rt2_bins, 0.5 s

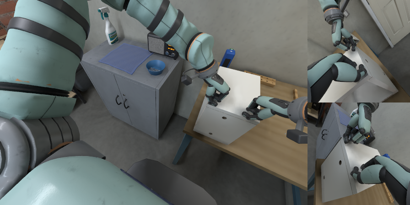R 404 -132 216, 2 4 -100, 75 66 4, 0, tips 30 52 90, 17 35 53, 5 34 54. L 412 -9 216, -1 -3 -100, -11 99 -3, 0, tips 29 -52 90, 18 -35 54, 4 -34 54. Base. Head 29 50. Camera 87 37 561, 52 31 -80, 48 -88 -3

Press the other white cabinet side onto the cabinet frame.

0 187 126 140 124 130 128 255 128 137 121 128 128 128 128 128 128 184 126 141 131 128 171 255 128 120 120 128 128 128 128 128 128 128 128 128 128 128
